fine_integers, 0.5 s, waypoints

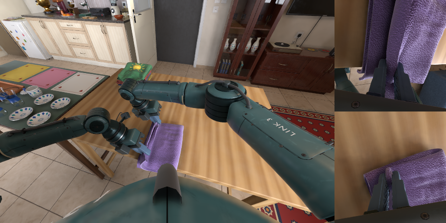R 484 46 840, 8 -40 -91, -24 -90 37, 8. L 334 84 838, -4 -55 -83, -22 -81 54, 13. Base. Head 0 45. Camera 111 0 1280, 71 0 -71, 0 -100 0
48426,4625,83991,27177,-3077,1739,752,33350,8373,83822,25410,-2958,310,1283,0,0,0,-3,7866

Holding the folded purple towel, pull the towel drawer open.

48626,5225,84191,28192,-3141,2121,3352,33350,8573,84222,26956,-3224,397,3583,-23,23,-2,-3,7874
